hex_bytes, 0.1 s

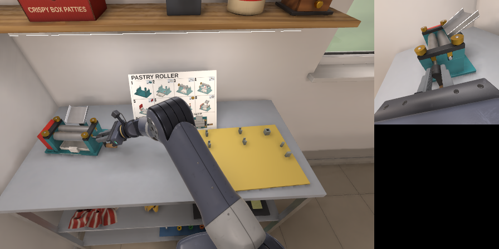R -386 630 527, -93 37 5, 5 -1 100, 23. Base. Head -3 46. Camera 718, 0 72 69, 100 0 0

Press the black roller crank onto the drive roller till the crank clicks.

80F7FD821800800800FF0800800800800800
